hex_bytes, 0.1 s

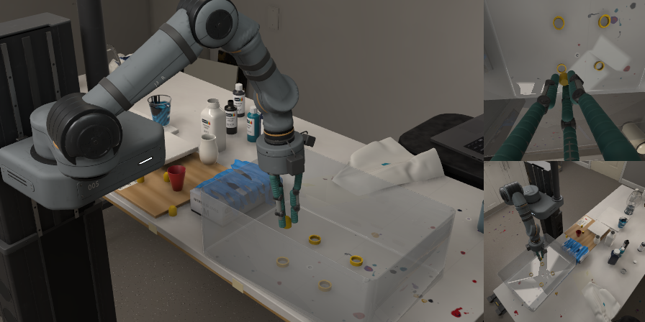R 99 774 1154, 10 99 -1, 99 -10 -6, 20. Base. Camera 904, 0 48 88, 100 0 0

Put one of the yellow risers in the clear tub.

7EA7EB8EA85C7FC81CE6E800800800
